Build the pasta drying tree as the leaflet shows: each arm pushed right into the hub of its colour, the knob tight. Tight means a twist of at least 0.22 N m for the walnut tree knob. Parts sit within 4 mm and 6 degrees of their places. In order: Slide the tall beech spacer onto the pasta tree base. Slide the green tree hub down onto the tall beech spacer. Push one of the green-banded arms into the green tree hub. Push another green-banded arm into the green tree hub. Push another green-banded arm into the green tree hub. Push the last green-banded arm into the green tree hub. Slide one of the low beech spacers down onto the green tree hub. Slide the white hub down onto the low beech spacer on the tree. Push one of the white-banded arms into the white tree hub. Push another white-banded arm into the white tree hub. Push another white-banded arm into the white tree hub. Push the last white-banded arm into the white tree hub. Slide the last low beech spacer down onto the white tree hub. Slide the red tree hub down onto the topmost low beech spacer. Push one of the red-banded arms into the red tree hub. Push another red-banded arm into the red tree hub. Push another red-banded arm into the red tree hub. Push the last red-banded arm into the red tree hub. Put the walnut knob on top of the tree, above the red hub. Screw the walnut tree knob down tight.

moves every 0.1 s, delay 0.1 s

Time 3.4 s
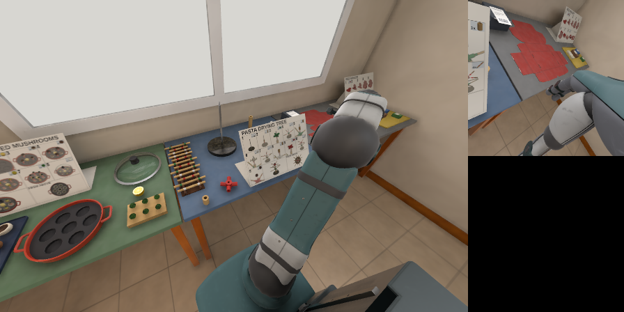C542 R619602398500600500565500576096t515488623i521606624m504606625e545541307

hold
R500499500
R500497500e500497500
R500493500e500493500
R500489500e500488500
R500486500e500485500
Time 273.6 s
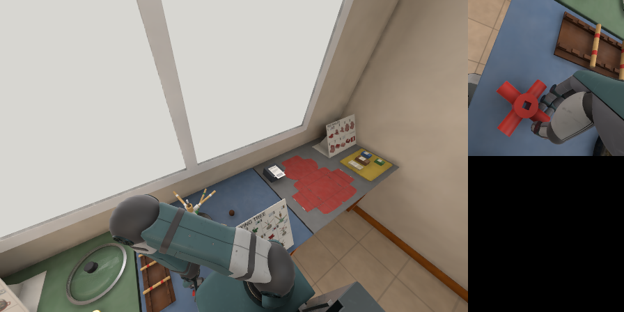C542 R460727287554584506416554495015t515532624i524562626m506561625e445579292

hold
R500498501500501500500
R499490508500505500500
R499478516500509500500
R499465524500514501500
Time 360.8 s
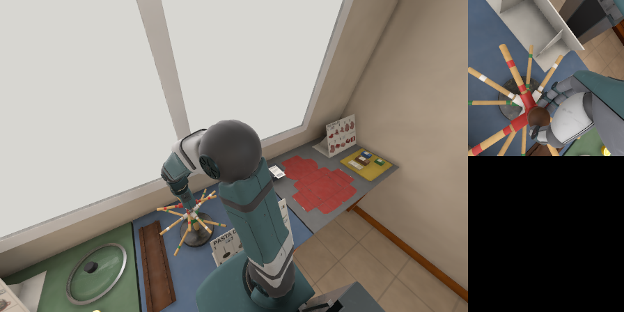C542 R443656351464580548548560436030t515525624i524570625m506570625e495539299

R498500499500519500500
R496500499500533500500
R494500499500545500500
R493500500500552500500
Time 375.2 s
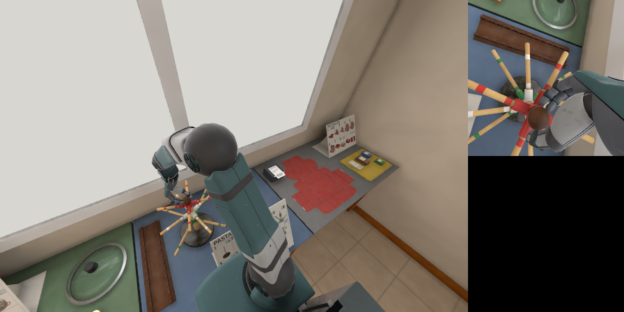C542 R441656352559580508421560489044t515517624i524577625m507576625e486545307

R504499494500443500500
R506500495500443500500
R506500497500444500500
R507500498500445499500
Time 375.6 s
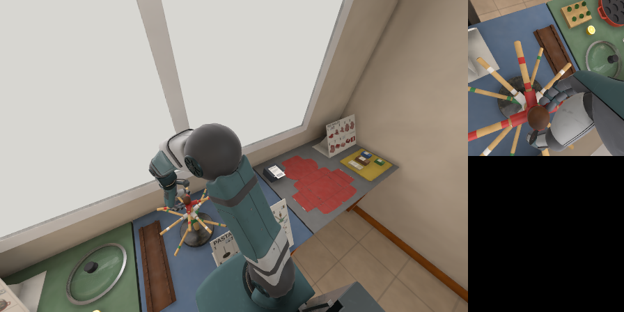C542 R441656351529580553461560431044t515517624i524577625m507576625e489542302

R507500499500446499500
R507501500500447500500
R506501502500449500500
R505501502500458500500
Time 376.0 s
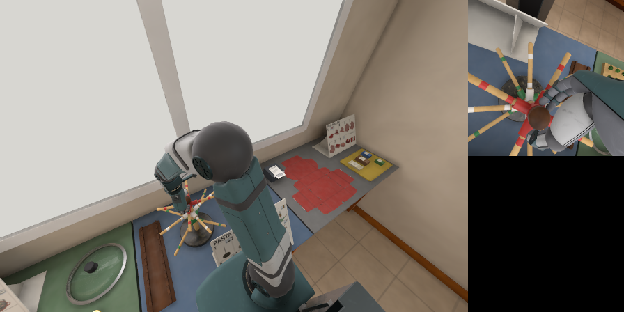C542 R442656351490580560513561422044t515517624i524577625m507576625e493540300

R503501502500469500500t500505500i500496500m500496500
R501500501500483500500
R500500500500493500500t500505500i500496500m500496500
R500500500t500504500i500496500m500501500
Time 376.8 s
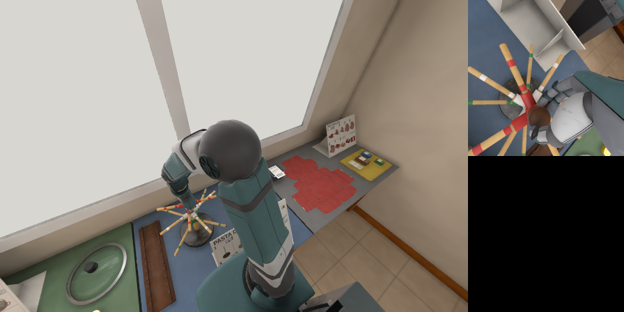C542 R443657351464579549547561436035t515524624i524574625m507574625e495539299

R498500499500519500500t500502499i499498500m500498500
R496500498499533500500t501506499i499496500m500496500
R495500498499545500500t501509498i499495500m499495499
R494500499500551500500
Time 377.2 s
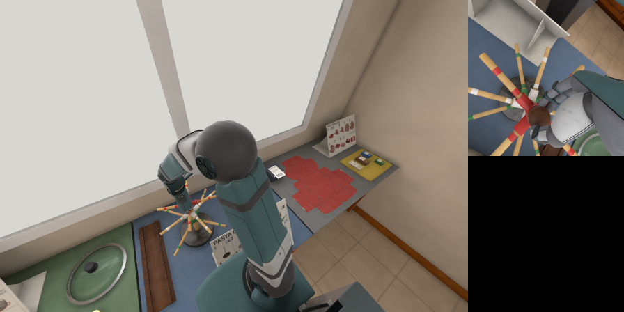C542 R442656351488580559516560422031t515526624i524572625m507572625e493540300

R494501500500553500500t501509498i500495499m500496499
R493501502500554500500t502507498i500496499m500497499
R493501503500555500500t502506499
R494501504500556500500t502508499
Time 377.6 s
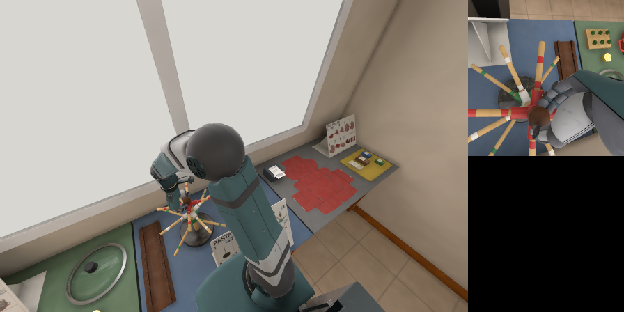C542 R441657351532580551457560432030t515526624i524571625m506571625e488543303

R495501505500557500500t502509498
R496500507500559500500t502510498
R498501507500559500500
R499501508501559501500
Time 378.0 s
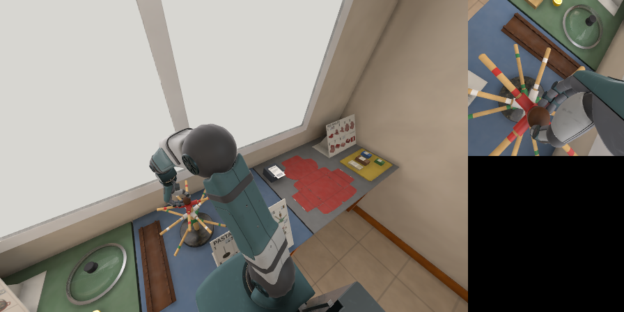C542 R441657352560580511422560485030t514526624i524571625m506570624e486545307

R501501508501560501500t502510498i499496500m500498500
R502501507500560500500
R504501507500560500500i499496499
R505501506500560500500t503511498
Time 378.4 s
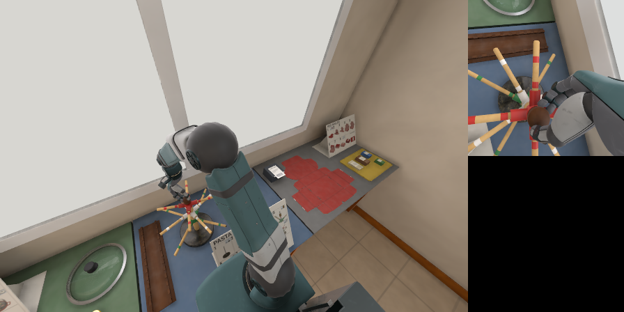C542 R441657353551580467433561543030t514526624i524570625m506570625e486546310

R506501504501559500500t503511498
R507501503500558500500
R507501502500558500500
R507501500500557500500
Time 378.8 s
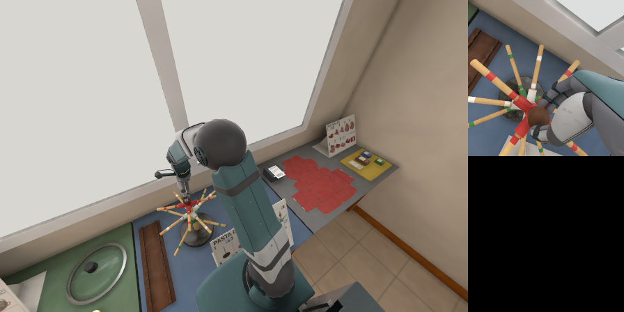C542 R442657354504580440495560580029t514526624i524570625m506570625e491544310

R507501499501557500500
R506501498500555500500
R506501496500554500500
R505501495500554500500
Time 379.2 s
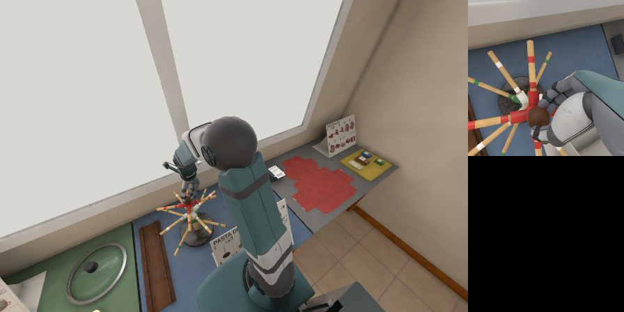C542 R443657354460580455553560559029t513526624i524570625m506570625e496541306

R503501495500553500500
R502501494500551500500t505511498
R501501494500551500500
R500501494500550500500
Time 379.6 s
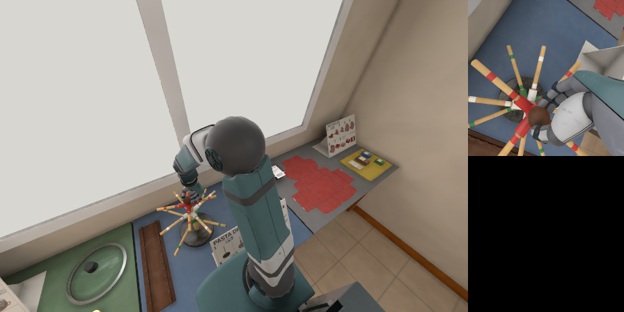C542 R443657353440580494579560508029t514527624i524571625m506571625e497539301

R499501495500549500500
R498501496499541500500
R498502497499531500500t503507499i499497500
R499502499500517500500t501502500i500499500m500499500
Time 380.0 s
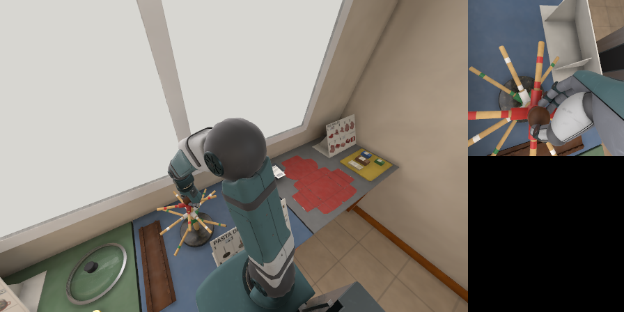C542 R443656352446580526572560466029t514527624i524571625m506571625e497538300

R500501500500506500500t500499500i500501500m500501500
Rt500497500i500503500m500503500
Rt500495500i500505500m500505500
Rt501491500i500507500m500507500
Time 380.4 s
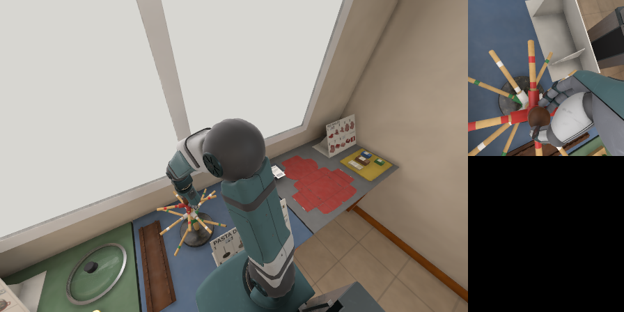C542 R443657352448580531568560459036t514523625i524574625m506574625e497538299

Ri500502500m500504500
Rt501496500m500503501
Rm500499501
hold
hold
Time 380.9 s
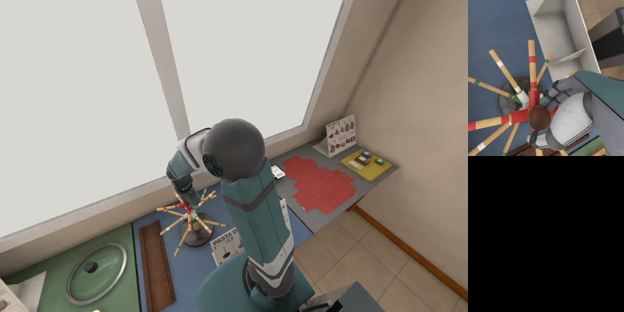C542 R443657352448580531568560459045t515517625i524576625m506577626e497538299

R501499501500491500500
R501497502500481500500
R501498504500468500500
R501499506500457500500
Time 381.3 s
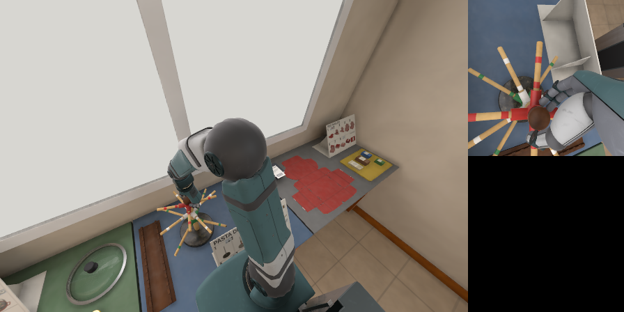C542 R443656352442580517576560477045t515517625i524576625m506577626e498538300

R500500507500451500500
R499500507500450500500
R498500506500449500500
R498500505500448500500
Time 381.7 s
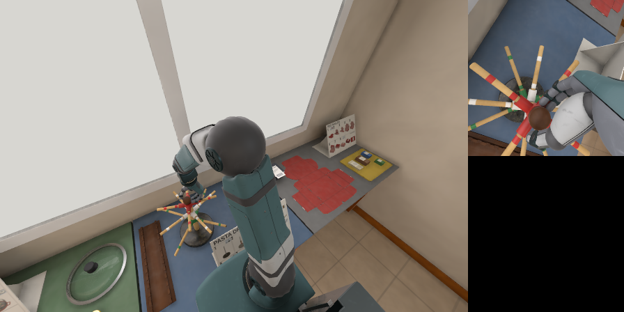C542 R443656353445580475573560533045t515517625i524576625m506577626e497539303

R496500505500448500500
R495500504500447500500
R494500503500446500500
R494500502500444500500
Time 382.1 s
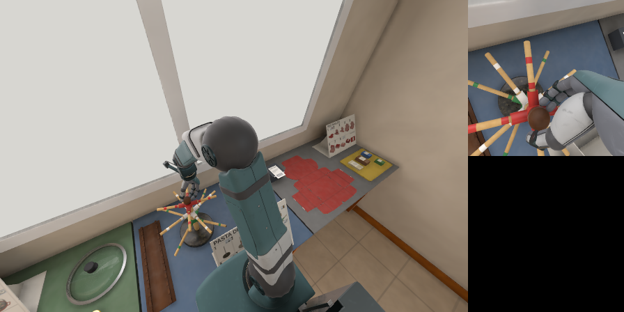C542 R442656354477580444531560574045t515517625i524576625m506577626e494542307

R493500501500443501500
R493500499500443500500
R493500497500442500500
R494500496500441500500
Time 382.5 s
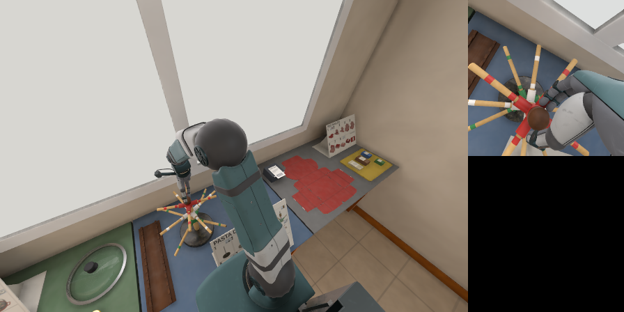C542 R441656353525580445467561572045t515517625i524576625m506577626e490545310

R495500495500441501500
R496500494500441500500
R497500494500441500500
R499500493500441500500
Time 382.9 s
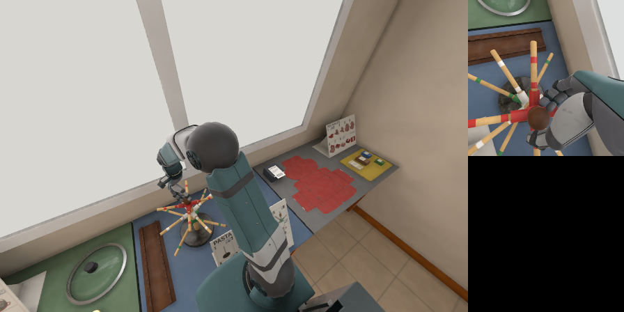C542 R441656353558580483424560523045t515517625i524576625m506577626e486546309

R501500493500441500500
R502499493500441500500
R503500493500441500500
R504500494500442500500
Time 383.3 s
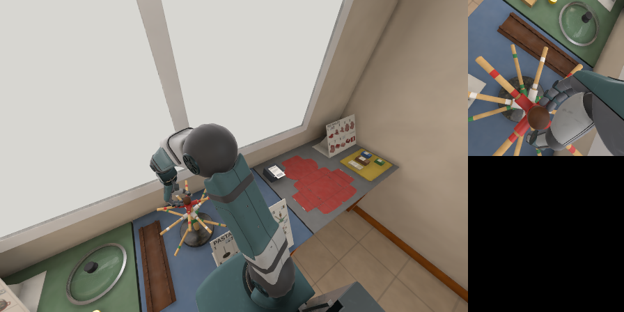C542 R441656352551580532432560458045t515517625i524576625m506577626e487544305

R506500495500444500500
R506500497500444500500
R506500498500445500500
R507500499500446499500
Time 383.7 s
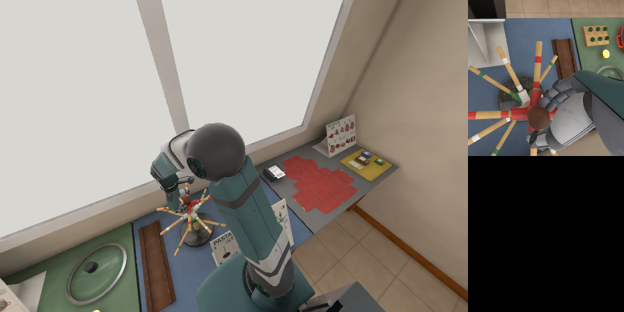C542 R442656351512580559483560422045t515517625i524576625m506577626e490541301

R507501500500447499500
R506501502500449500500
R505501502500458500500
R504501502500469500500t500505500i500496501m500494500
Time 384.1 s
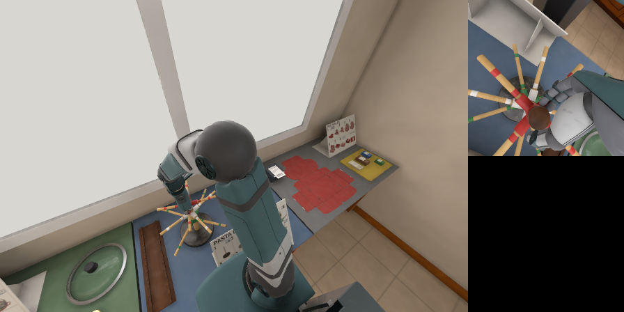C542 R443657351471580553538560430045t515517625i524576625m506577626e494539299

R502501501500483500500
Rt500505500i500495500m500494500
R499500500500499500500t500505500i500493500m500499500
R499500501t500505499i500493499m500500499
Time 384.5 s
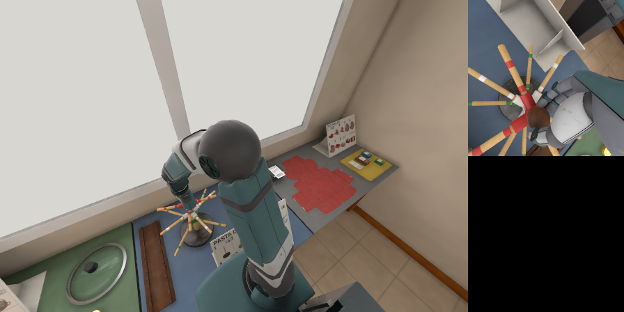C542 R443657351464580548548560436035t515522625i524571626m506572626e495539299

Rt500505499i500499499
Rt500503499i499496499m500496499
Rt500506499i499493499m500494499
Rt501509498i499490498m500492498
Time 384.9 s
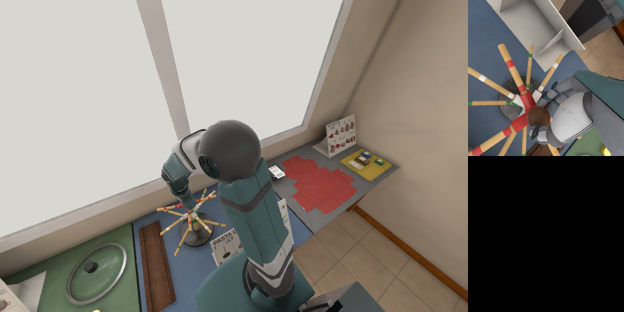C542 R443657351464580548548560436033t515524624i524571626m506572626e495539299

Ri499491498
R499500501500502500500i499492498
R498500501500509500500
R497500500500519500500t501509498m500495499
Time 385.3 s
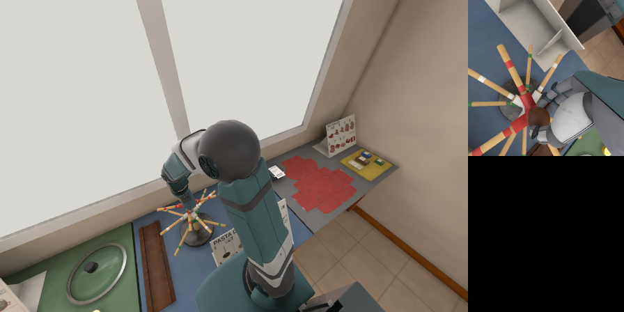C542 R443657351466580550545560434030t515525624i524570626m506570625e495539299

R496500499500533500500
R494500499500545500500
R493500500500552500500
R493500501500554500500
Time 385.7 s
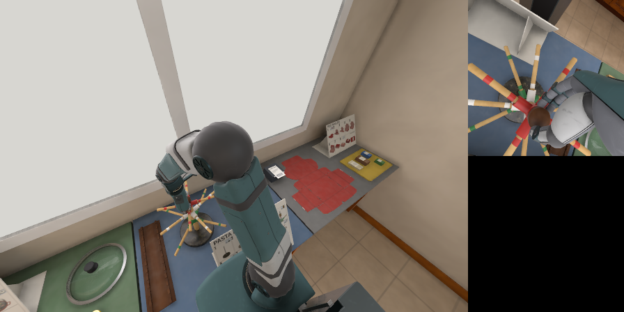C542 R442657351499580560502560420030t514525624i524570626m506570625e491541301

R493500502500555500500
R493500504500556500500
R494500505500557500500
R495501506501558501500
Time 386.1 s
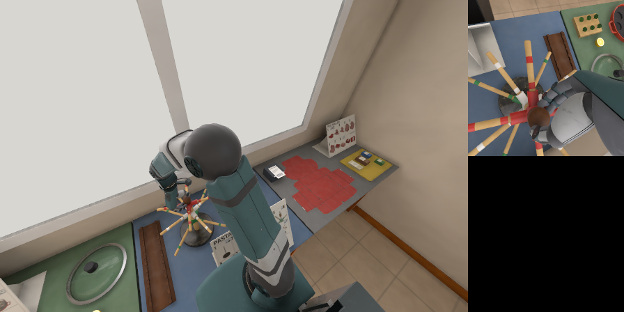C542 R441657351537580547451560437030t514525624i524570625m506570625e488543303

R497501507501558501500
R498500508500559500500
R500500509500560500500
R502501508500560500500t503507499i499495499m500498499
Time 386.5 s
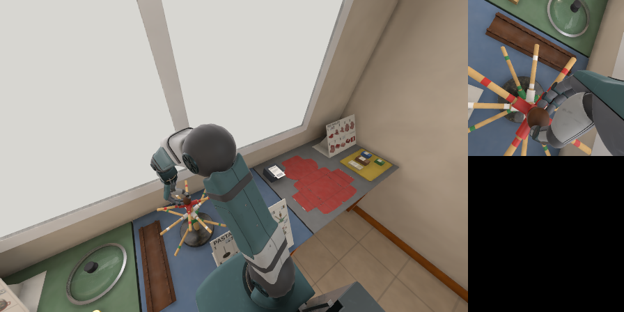C542 R440657352560580505421560494028t514525624i524568625m506569625e486545307

R504501507500560500500t503505500i499496500m500499500
R505501507500560500500
R506501505500560500500
R508501504500560500500
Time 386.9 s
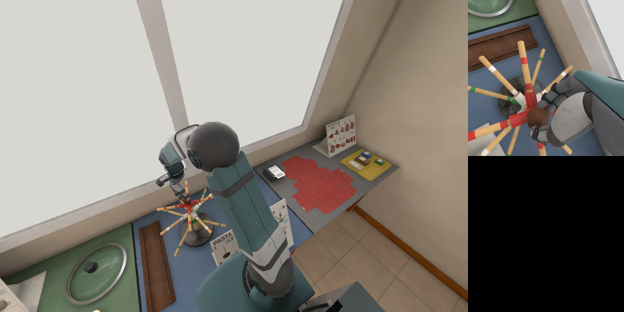C542 R441657354539580453449560561029t515525624i524568626m506569625e488546311

R509501502500559500500
R509501501500558500500
R509501499500557500500
R509502497500557500500
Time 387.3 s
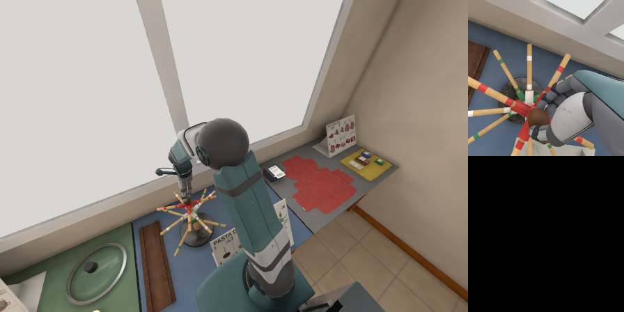C542 R442657354491580441511560579029t515525625i524567626m506570625e493543309

R508502495500556500500
R507502493499555500500
R505501493499553500500
R504501493499552499500
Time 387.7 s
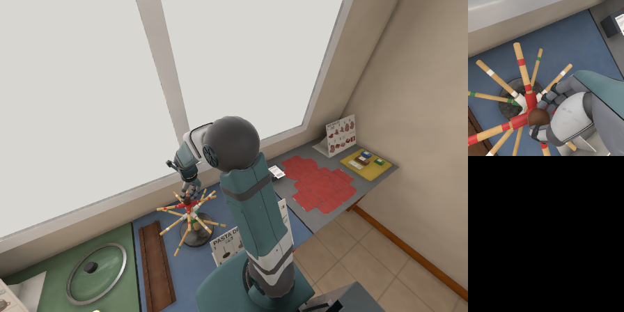C542 R443657354451580464563560549029t516525625i524567626m506571625e497540304

R503502491499551499500i500498499
R502502490499551500500m500495499
R500501490500551500500
R498501491499549500500
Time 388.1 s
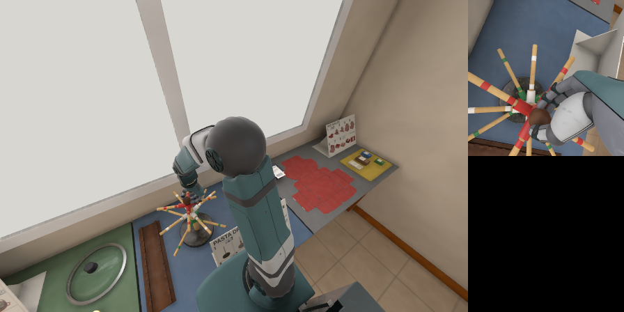C542 R443657353439579505579561494029t516525625i524568625m507571625e497538301

R497501494499541499500
R497501495499531499500t501504499m499497499
R497501496500517500500t500501500i500499500m500498500
R497501498500507500500t500499500i500501500m499500500
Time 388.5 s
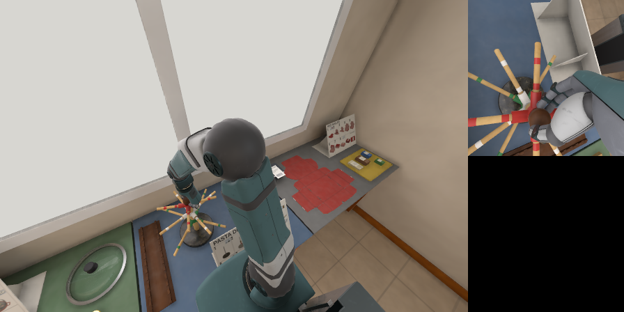C542 R443657352448580531569560459030t516525625i525568625m507572626e497538299

Rt500497500i500503500m500503500
Rt500495500i499505500m500505500
R499501500500499500500t500492500i499508500m500507500
Rt500495500m500508500
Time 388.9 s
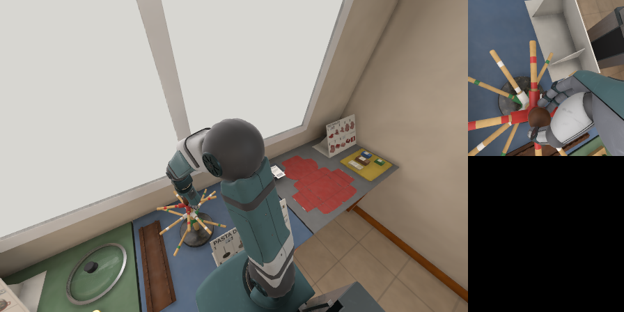C542 R443657352449580531568560458039t516520625i524574626m507574625e496538299

Ri499503500
Ri499500500m500499500
Ri500499500
Rm500496500
hold
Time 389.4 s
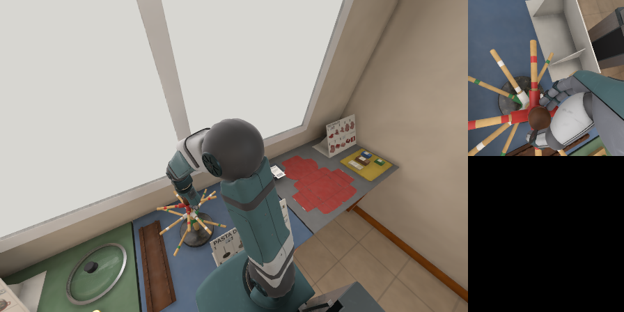C542 R443657352449580531568560459045t516517625i524577625m506577625e496538299

hold
R500490499
R501481497500498500500
R505484488499492499500
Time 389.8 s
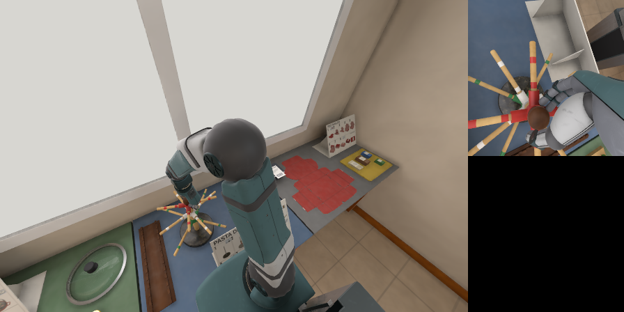C542 R443654351448580531568560459044t516517625i524577626m506576625e497538299

R510494478498486498500t499500500
R515502466497478498500
R519506456497471498500
R519510451497466499500
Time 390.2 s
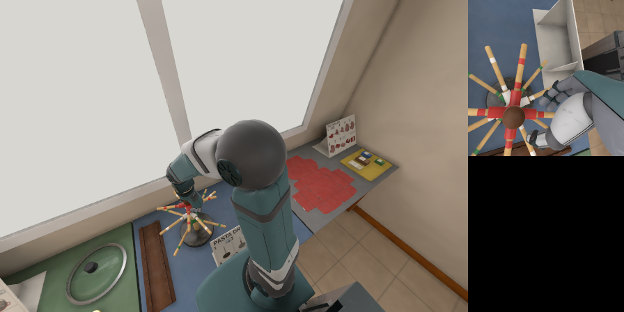C542 R449653337444582512579557480044t515517625i524577626m506576625e505535290

R515513452498466499500
R508516463499472500500
R503519476500480501500
R500521493
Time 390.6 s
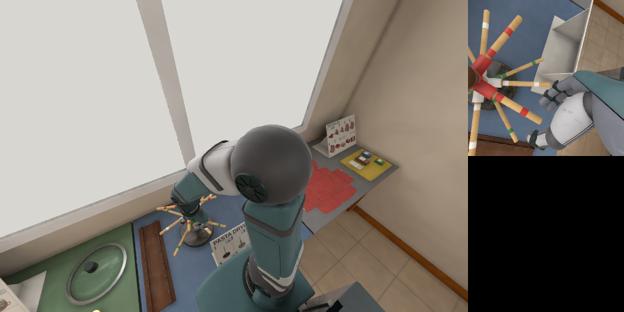C542 R452659321444582488581558512044t515517625i524577625m506576625e507534286

R499521504
R500518508
R502514505500502500500
R505507502
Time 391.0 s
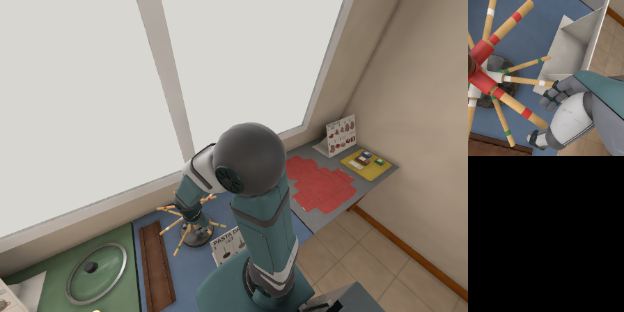C542 R452667322444582487581558513044t515517625i524577626m506576625e501535291

R507502501500502500500
R507500501500502500500
R506500501500502500500
R504500501
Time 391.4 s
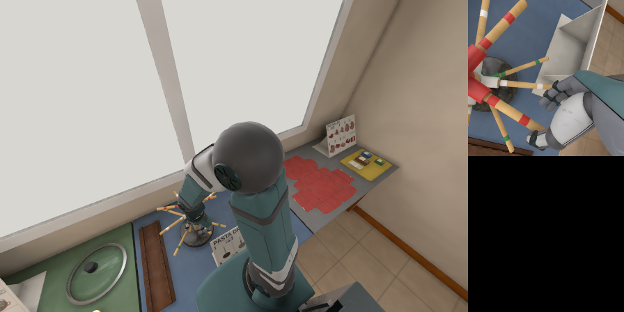C542 R455668323443582489581558511046t515515625i524577625m506576625e502535291

R503500500500501500500t501502499
Rt501503499
R501500500t501504499
Rt501505500
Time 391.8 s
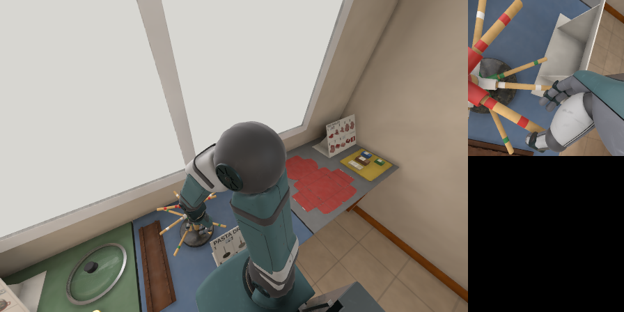C542 R455668323443582489581558510047t515514624i524577626m506576625e502535291

Rt501505500
R502500501t501506500
R503500501500501500500
R504500501
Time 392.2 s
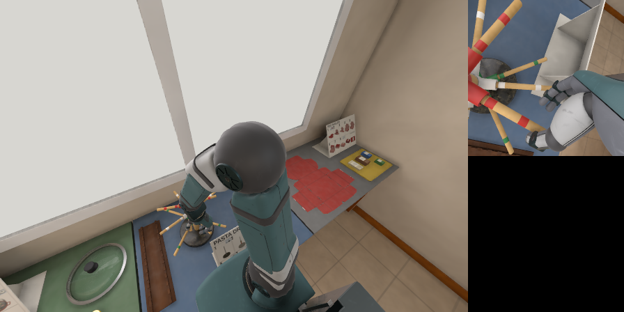C542 R456668323443582489581558510046t515515624i524577625m506576625e502535291

R505500501500501500500t501506500
hold
Rt501507499
hold
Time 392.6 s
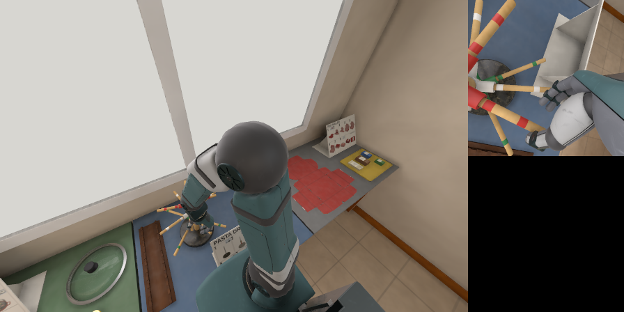C542 R457668323443582490581558509046t515516625i524577625m506576625e503535291

Rt501507499
hold
R500499500
R497497498500499500500
R495493495500497500500
